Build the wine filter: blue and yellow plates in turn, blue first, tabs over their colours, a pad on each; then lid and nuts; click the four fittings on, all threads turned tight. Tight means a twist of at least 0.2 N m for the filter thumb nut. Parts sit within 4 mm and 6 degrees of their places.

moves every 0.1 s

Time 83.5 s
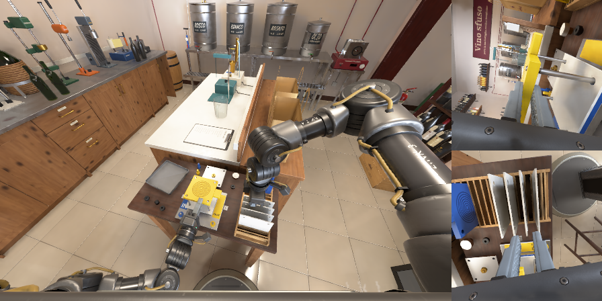C546 R526640317500600500483500401019e579545330 L470663331525503597496600498013e399638250 E500546

R513536481500510500500 L500505500
R511537484 L500503500
R508529487
R505519492
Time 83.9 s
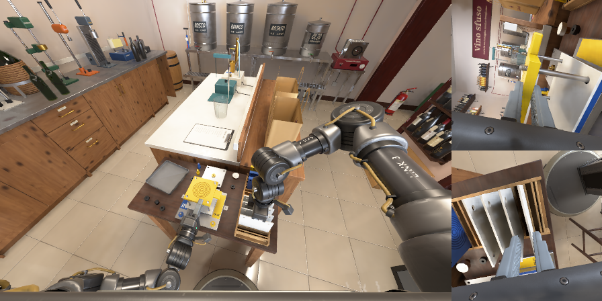C546 R530653310500600500474500403019e581558329 L470664331525503597496600498013e399638250 E500546

R503509496
hold
R500500500
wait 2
R500502500 L500502500
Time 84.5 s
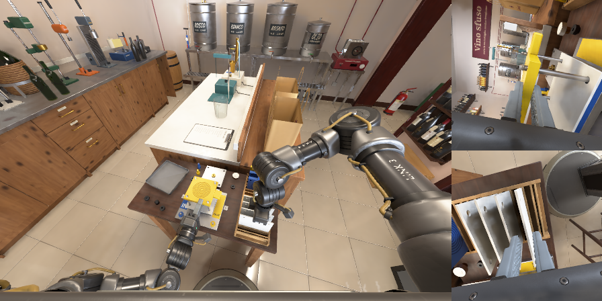C546 R531656309500600500474500403019e581560329 L470664331525503597496600498013e399638250 E500546

R500505500 L500505500500500500500
R500511500 L500510499499500499500
R500515500 L500515499498500499500
R500517500e499511499 L500521500498500499500
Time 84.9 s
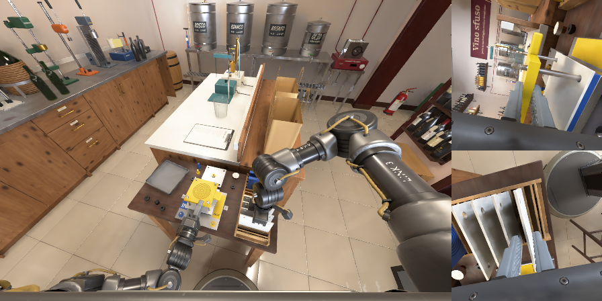C546 R531660310500600500474500403019e581563329 L470668331525504597497600497013e400639249 E500546

R500517500 L500523500497500500500
R500513500 L500522500497500500500
R500508499 L500519500498500500500
R500504500 L500513500499500499500e506501502
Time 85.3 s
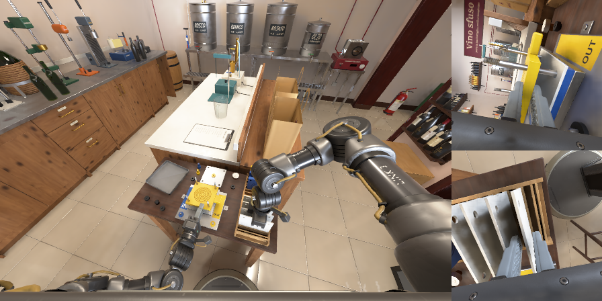C546 R531665310500600500474500403019e581567328 L470677331525507596498600493013e403640248 E500546

L500508500
R500500500 L500503500
R500500500500500500481 L500501500500500500510
L500500500500500500505
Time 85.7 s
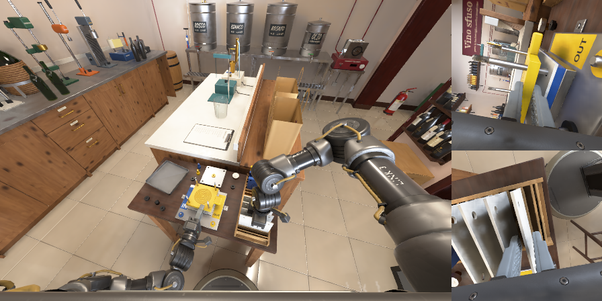C546 R531666310500600500474500403019e581568328 L470679331526508596498600492013e404640249 E500546

L500499500
hold
R500498500 L500500499
R500491500 L499500495
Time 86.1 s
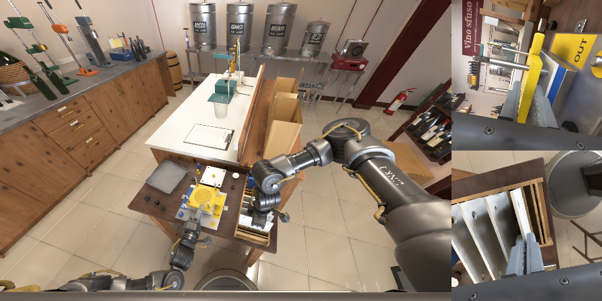C546 R531666310500600500474500403003e581568328 L470679331526508596498600492019e404640249 E500546

R499481500 L497499490
R494468501 L495497482500500499500
R487457503 L494494477499500496507
R472450507 L494483481497499486500
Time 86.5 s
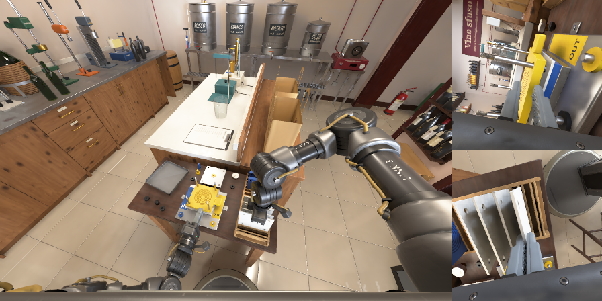C546 R528655310500600500474500403003e579559330 L469678325526508596500600492018e402640245 E500546

R459449510e463454505 L494473490494499475500
R451450513e454445502 L495465497493499466500
R450453515499499500500e455446497 L495464500492499464500
R453459518500493500500 L495463500492498464500
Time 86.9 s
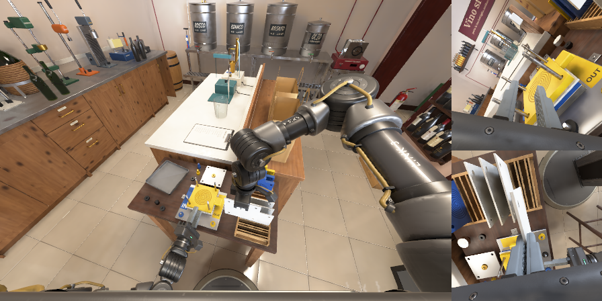C546 R512635315500600500475500403003e564539330 L467666323527506596539591483026e395637242 E500546

R457469522500485500500 L497463499492499464500e485494499
R462481530500475500500 L497462499492499463500e486494499
R465492535500467501500 L496463500492499464500e489495500
R467498537500461501500 L495463500492498464500e491495497
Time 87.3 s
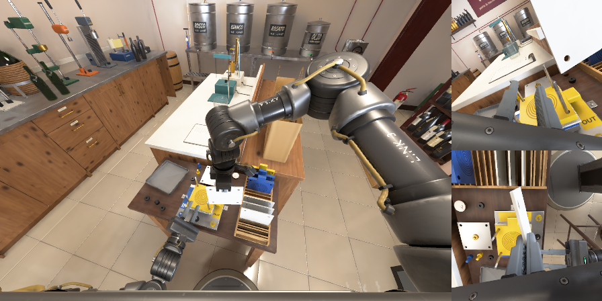C546 R496626326500600499504499400003e551531328 L465652323527504596577559476026e389635242 E500546

R468500535501459500500 L496463500492498464500e493496498
R469500530501459500500 L496465500493499465500
R470500524501459500500 L496468499493499468500
R471500518501459501500 L497476499495499476500
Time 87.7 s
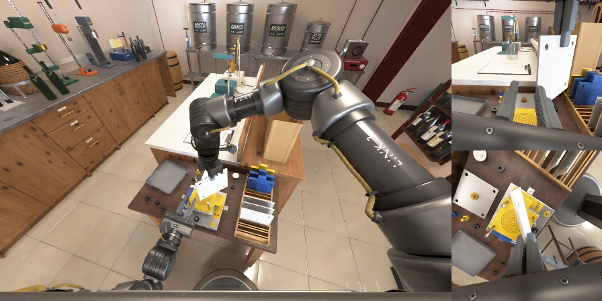C546 R483626337500600499556499417003e537530325 L464638322527501596595515474026e387633241 E500546

R471500515501459501500 L499484499497499484500
R473500513500460500500 L500492500
R475500512500463500500e470507489 L500497501500500498500
R480500508500471500500e480510493 L500499502
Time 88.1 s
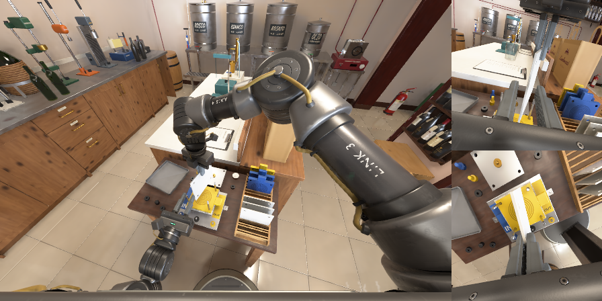C546 R472626343500600500591500458003e524530320 L463634322526500597597500474026e387633240 E500546

R487500505501481500500e488508496 L501500505500500500500
R495500503501491500500 L503500510
R499500501 L505500514
L506500516
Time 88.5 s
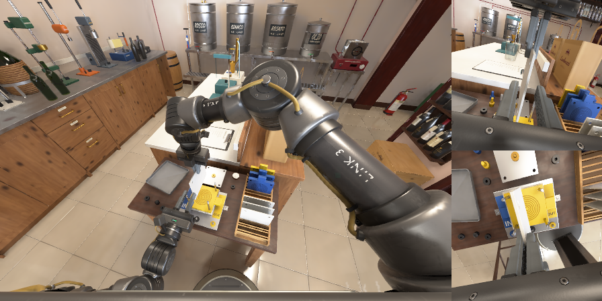C546 R469626344500600500597500474003e521532319 L464634326526500597597500474026e388634243 E500546

L505500515
L503500512
L502499508
hold
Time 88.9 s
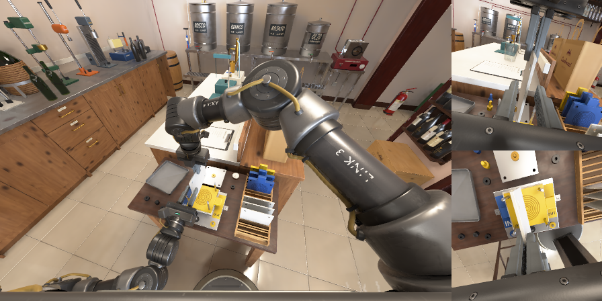C546 R469627344500600500597500474003e521532319 L465634331526500597597500474026e389634246 E500546

L501500501
hold
hold
hold
L500500500500500500474
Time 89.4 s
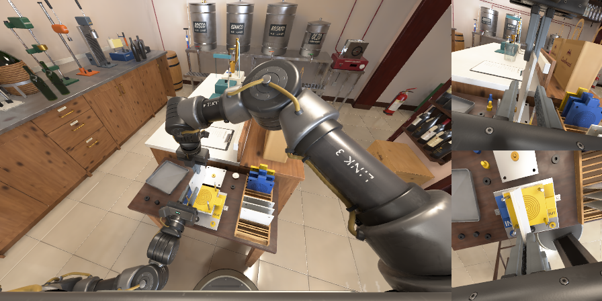C546 R469627344500600500597500474003e521532319 L466634331526500597597500474026e390634246 E500546

hold
hold
hold
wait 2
R500500500500500500516
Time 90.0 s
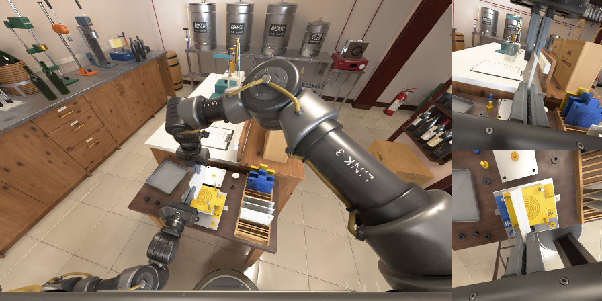C546 R469627344500600500597500474003e521532319 L465634331526500597597500474003e390634246 E500546

hold
hold
hold
hold
hold
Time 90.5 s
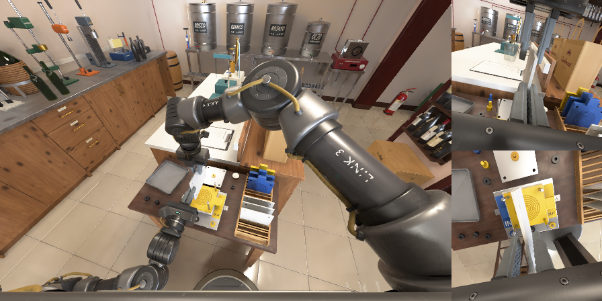C546 R469627344500600500597500474019e521532319 L466634331526500597597500474003e390634246 E500546

R500495500
R500486500
R507481500 L500500499499500498500
R519483499 L500501499498500494500
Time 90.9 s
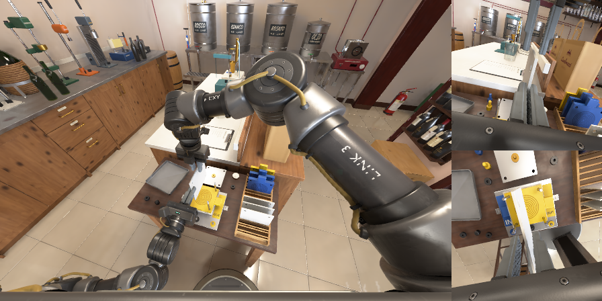C546 R470622344500600500597500474019e522529319 L466634331526500597597498474003e390634246 E500546

R534491499500500500515 L499503500496500486500e498499502
R545500498 L499505501494500476500
R552507499 L499507501491500469500
R553509498 L498509501490501465500
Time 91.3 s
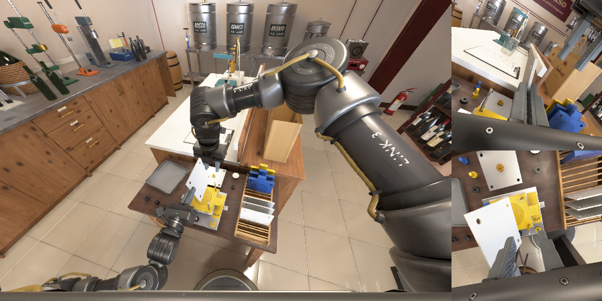C546 R487622344500600501597500474034e538526324 L465636331526500597590464476003e389634246 E500546

R551509498e548497510 L497509501490501464500e497499499
R547508497e543497506 L497509500490500463500e497499499
R539507498 L497509500489500463500e499500498
R528505499 L497510500490500465500e499499497
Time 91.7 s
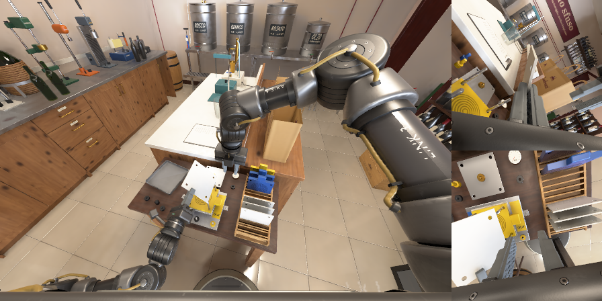C546 R505625343500600501597500474034e555525327 L464640332526500596562423483003e388634246 E500546

R516503499 L497512501491500468500
L497513501492500471500
L497516500493501475500
L497517500494501479500
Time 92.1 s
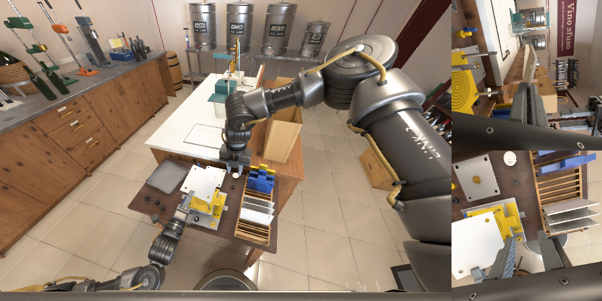C546 R507625343500600500597500474034e559525327 L463645332527500596529405492003e388634244 E500546

R500500500 L497520500495500483500
L497522501496500485500
L497523501496500487500
L497522501496500488500
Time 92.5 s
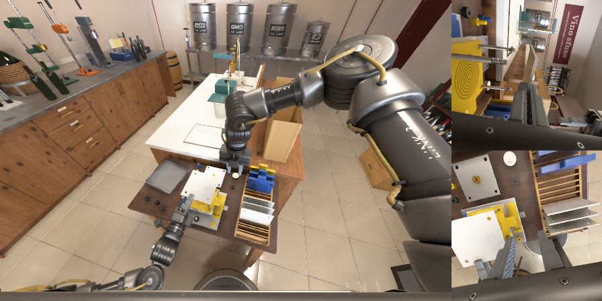C546 R507625343500600500597500474034e559525327 L461654332527500596509400498003e389634242 E500546

L498518500497500491500
L499513500498500493500e503502501
L499507500
hold
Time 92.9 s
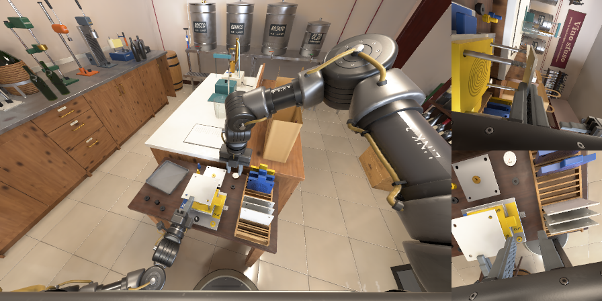C546 R507625343500600500597500474034e559525327 L461659332527500596500400500003e390635242 E500546

hold
L500500500500500500500
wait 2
R503501501500504500500
R507503503500511500500
R514507506500521500500
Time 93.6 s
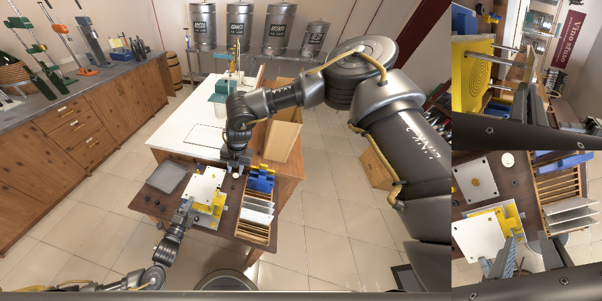C546 R509626343500600500595500468034e560526328 L461659332527500596500400500003e390635242 E500546

R520509508500529500500 L500501500
R524511510500536500500 L500502500
R525512510500539501500 L500503500
R526513510500540500500e523514502 L500504500
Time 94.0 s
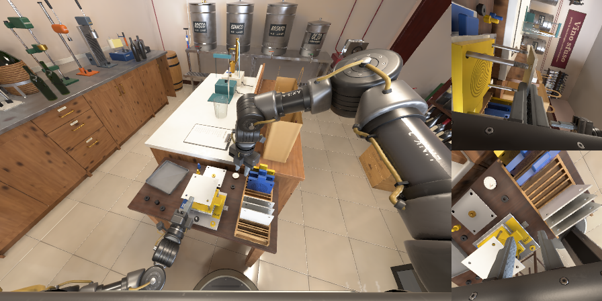C546 R517630347500600500572500430034e568531329 L461659332527500596501400500003e390635242 E500546

R527513510500540500500e523514501 L500505500
R526512511500540500500e522513500 L500505500498500500500
R526512511500540500500 L500505500497500500500
R526512511500541500500 L500504500495500501500
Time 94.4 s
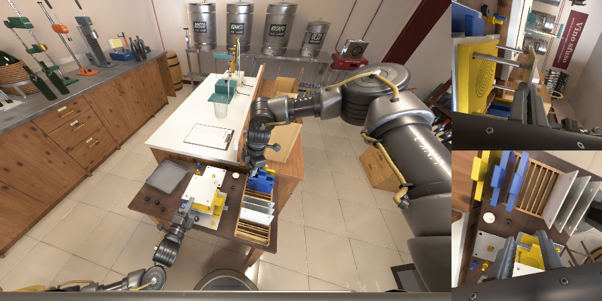C546 R527634351500600500525500403034e577537329 L461661332527502596501400502003e391635242 E500546

R526514510500539500500 L500504500494500502500
R526518510500533500500 L500505501
R525522510500525500500 L500506501
R523528509500515500500 L500508500
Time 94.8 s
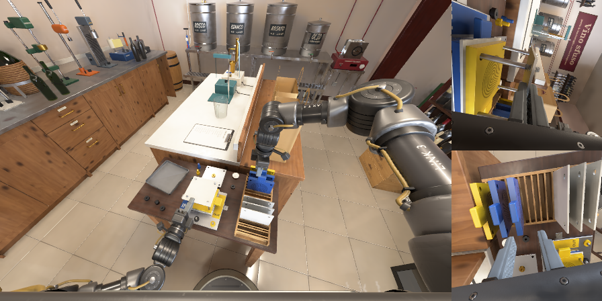C546 R537641355500600500479500402034e585544329 L460663333527508596502400508003e390635242 E500546

R520530509 L500507499
R515525506 L500506499
R509517504 L500503500
R504508502e500502501
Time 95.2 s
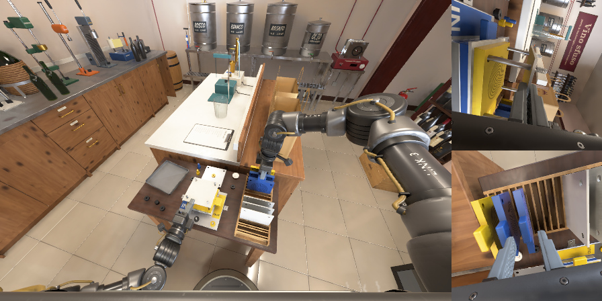C546 R543651358500600500474500403034e587551328 L460666332527508596502400508003e391636242 E500546

hold
R500499500
hold
hold
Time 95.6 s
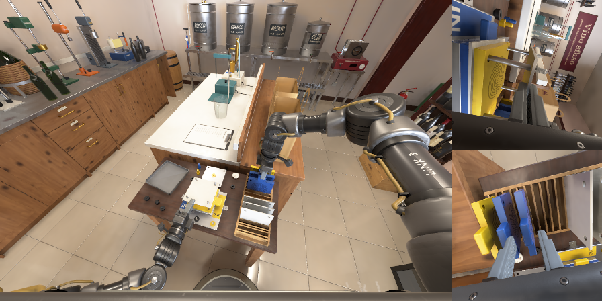C546 R544652358500600500474500403034e587551328 L461666333527508596502400507003e391636242 E500546

R500502500 L500503500
R500505500 L500506500
R500509500 L500512499
R500513499 L500516499499500500500
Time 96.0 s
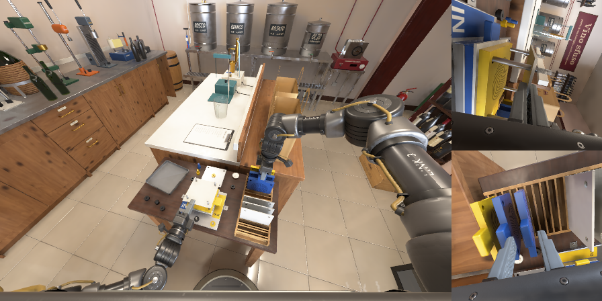C546 R544654358500600500474500403034e587552329 L461668333527508596502400507003e392636242 E500546

R500516499 L500520499
R500515500 L501519500
R500512500 L500516500e507503503
R500507500 L500510500
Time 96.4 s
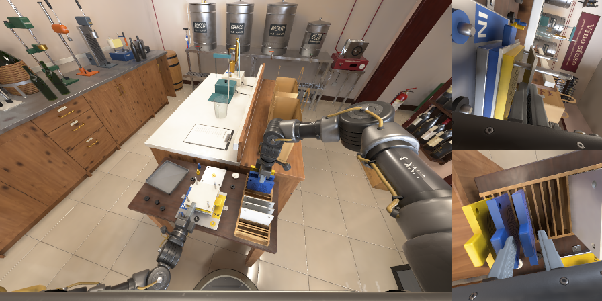C546 R544659358500600500474500403034e586557329 L461675332527509596502400508003e395638241 E500546

R500503500 L500504500
R499501500500500500466 L500501500500500500510
L500500500500500500508
hold
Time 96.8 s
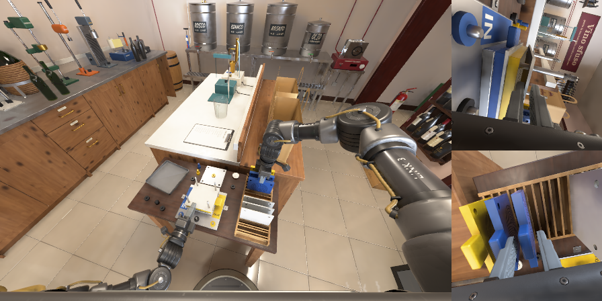C546 R544660358500600500475500403024e586557329 L461676332527509596502400508011e395638242 E500546

hold
hold
hold
R501498500 L500500499
R501491500 L499499495
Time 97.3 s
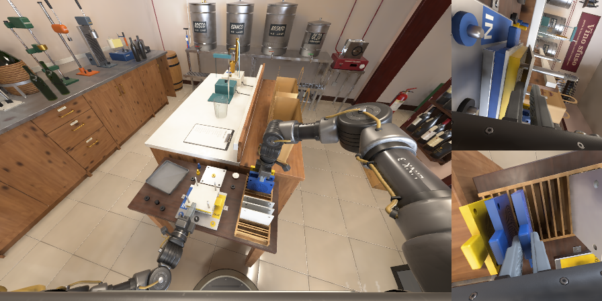C546 R544660358500600500475500403013e586557329 L461677332527509596502400508011e395638242 E500546

R499481500 L497498490
R494466501 L495497482500500501500
R486455503 L494494477501500504525
R472448507e481465503 L496485482505501514500
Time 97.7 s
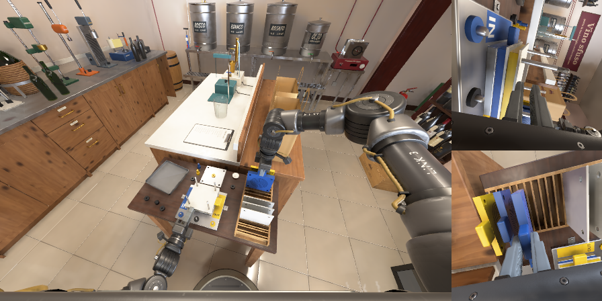C546 R540646359500600500474500403013e586550329 L459675325527509596506400508011e393637238 E500546

R459448510e464467505 L499475490509501525500
R452449513e457468504 L502468498511501532500
R450450514500499500500e453471502 L503465500512501534500
R451457509500494500500e454474499 L504466500512501536500
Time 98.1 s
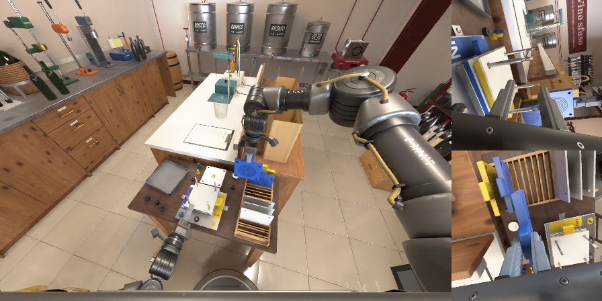C546 R522627364500600499476499403013e571537330 L460663324525507596547412494036e389635238 E500546

R452466501500487500500e455479497 L505465499512501535500
R452480491501476500500e458485496 L505465499512502536500
R451490485501466500500e459490495 L504465499512502536500
R451497481500461500500e460491493 L504465499512501536500
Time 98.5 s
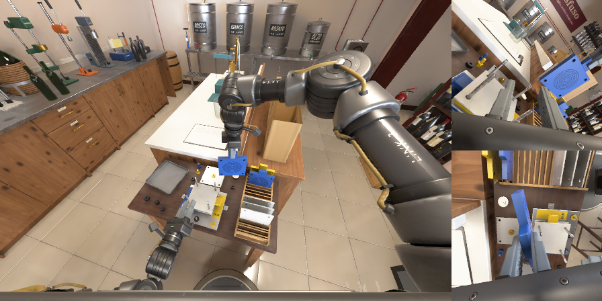C546 R503620360500600500510500401013e554531329 L461649324525504597582446481036e387634241 E500546

R452499480500459500500e459493492 L505465500512501535500
R454500479500459500500e461493490 L505466500512501534500
R458499481500459501500e463493489 L504470499511501531500
R460499481500459501500e465493488 L504477499509501524500
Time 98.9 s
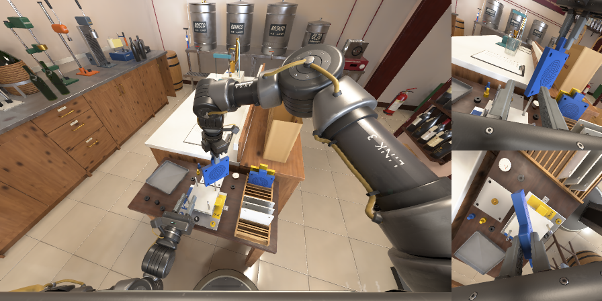C546 R486620353500600500562500421013e538528325 L463637324525501597596489475036e387633243 E500546

R462499482500459500500e466493486 L503485499506501516500
R464500482500461500500e466494485 L502492500503501508500
R467500483500463500500
R474499487500471501500 L500500502
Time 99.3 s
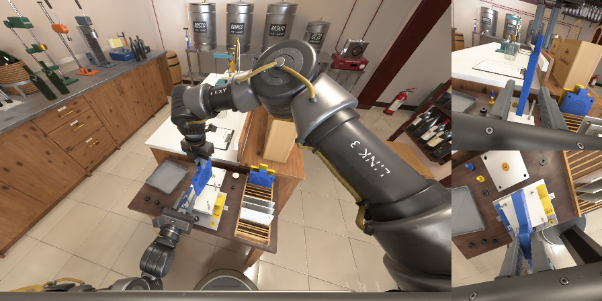C546 R473620346500600500591500458013e525526319 L464634324526500597597500474036e387633244 E500546

R483499492500481500500 L501500504
R493499496500491500500 L503500509
L505500514
L505500517
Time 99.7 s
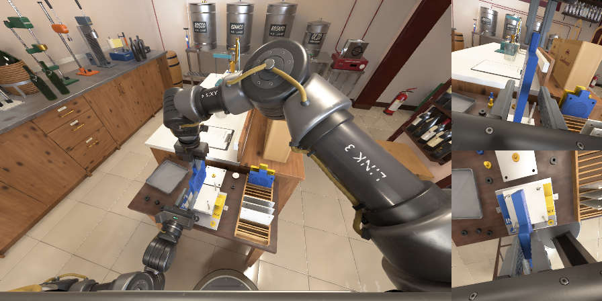C546 R469619344500600500597500475013e521525317 L465634328526500597597500474036e387633246 E500546

L505500516
L504500512
L502500507
L501500503
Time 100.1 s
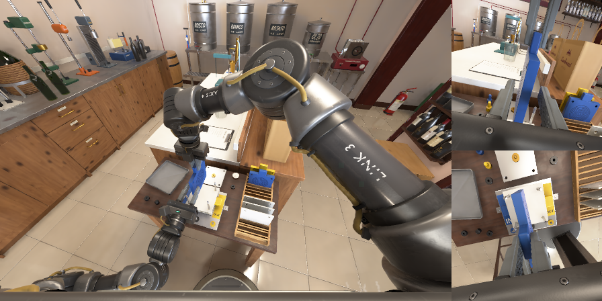C546 R469619344500600500597500474013e521525316 L466634332526500597597500474036e389634250 E500546

hold
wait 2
L500499500500500500464
hold
hold
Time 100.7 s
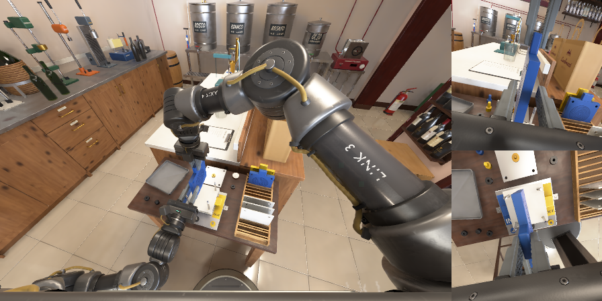C546 R469619344500600500597500474013e521525317 L466634332526500597597500474022e389634250 E500546

hold
hold
hold
R500500500500500500521
hold
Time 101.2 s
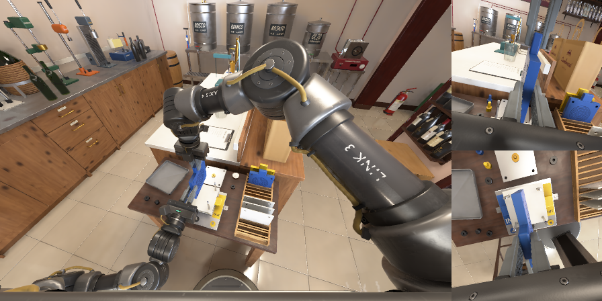C546 R469620344500600499597500474013e521525317 L466634332526500597597500474013e389634250 E500546

hold
hold
hold
hold
R500495500
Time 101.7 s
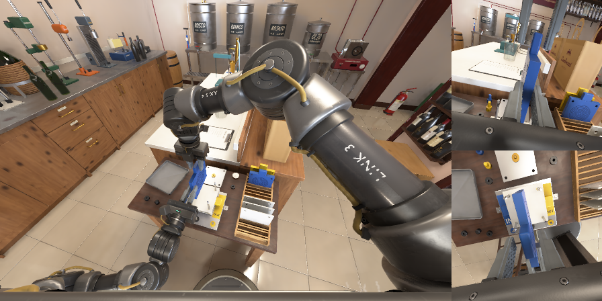C546 R469620344500600500597500474034e521525316 L466634332526500597597500474013e389634250 E500546

R500486500
R507481499 L500500500500500498500
R518484498 L500501500499500494500
R532495499500500500485 L500503500496500486500
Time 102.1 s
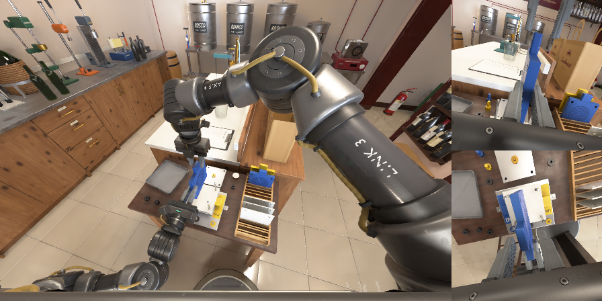C546 R472614344500600500597500474034e525521317 L466634332526500597596496474013e389634250 E500546

R544508499 L500504500494499477500e500499500
R552516499 L499506501492499469500e500499500
R553519498 L499506501491500466500
R552518498 L498508501490500464500
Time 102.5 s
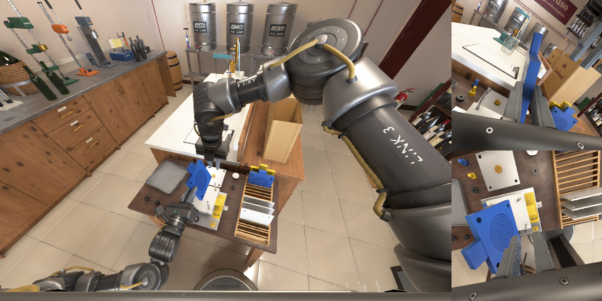C546 R490619344500600500597500474019e541520323 L465637332526500597588459477013e389634249 E500546

R548517497500500500500 L497507500491500463500
R540514497 L497508500491499463500
R528510498 L497509500491500465500e500501498
R516505499 L498510501491500468500e500501499
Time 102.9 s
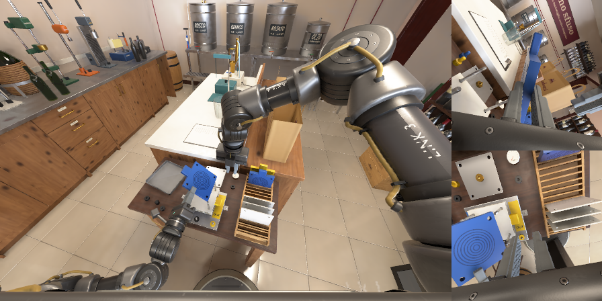C546 R505624343500600500597500474019e556522326 L464640333525500597558420485013e389634248 E500546

R507502500 L497512501493500471500e500500498
L497515501494500475500e502501496
L497517500495500478500e502501496
L497519501495500481500
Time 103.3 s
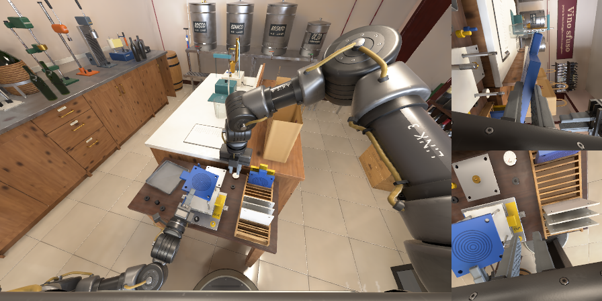C546 R508625343500600500597500474019e558522326 L463646333525500597526404493013e389634247 E500546

L497521501496500484500
L498522501496500487500
L498521500497500489500
L498517500498500490500
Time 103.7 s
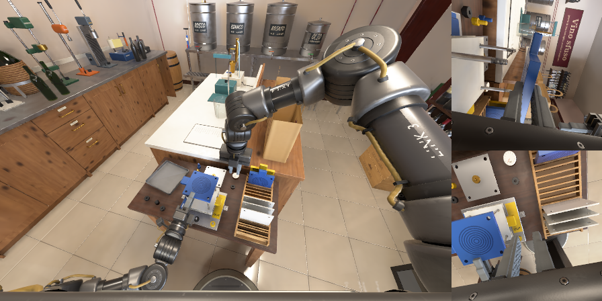C546 R507625343500600500597500474019e557522326 L462654334525500597507400498013e391635245 E500546

L498512500499499493500
L499506500499499496500
L500503500
hold
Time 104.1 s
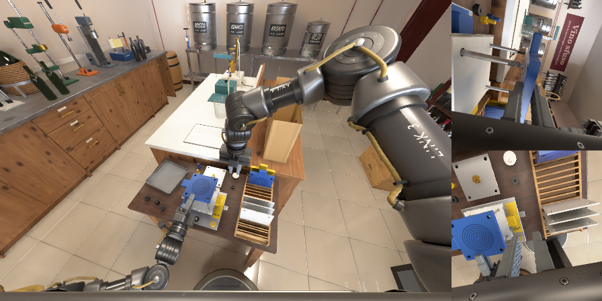C546 R507625343500600500597500474019e557522326 L462658334524500597501400500013e392636244 E500546

hold
hold
R502502497500505500500
R505504494500512500500
R510507489500522500500 L499499499500501500500
